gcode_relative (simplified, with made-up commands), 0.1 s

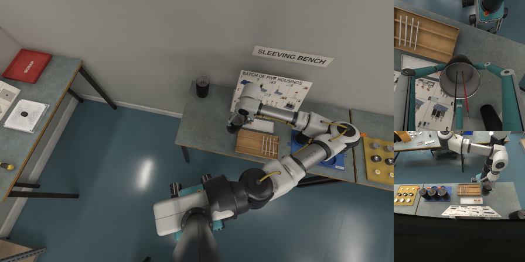R 410 -360 170, 0 0 -100, 64 77 0, 83, tips 0 -46 199, 42 24 199, -42 25 199. Base. Camera 35 -25 1157, 35 -8 -93, -24 -97 -1

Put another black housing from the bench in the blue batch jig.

G91 G1 X-19.0 Y-20.3 Z3.8 A0.0 B0.1 C-0.5 S67.8
